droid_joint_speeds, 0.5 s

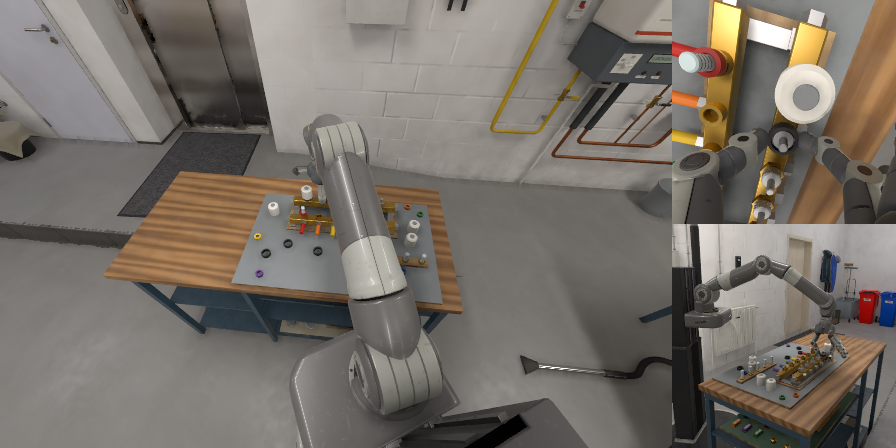R joints 7 58 -5 65 -13 67 -14, 753 -113 99, 0 0 -100, 96 -29 0, 30, tips 0 -29 176, 30 119 161, 0 25 178, -30 118 162. Torso joints 837. Base. Head -22 51. Camera 11 127 861, 58 -24 -77, -38 -92 0

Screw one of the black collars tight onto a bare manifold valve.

[-0.07, 0.00, -0.13, 0.02, 0.14, -0.02, 0.57, 0.77, 0.000, -0.022, 0.006, 0.000, 0.011, -0.009, 0.000, 0.030, 0.010, 0.000, 0.012, -0.008, 0.000, 0.000, 0.000, 0.000, 0.00, 0.00]
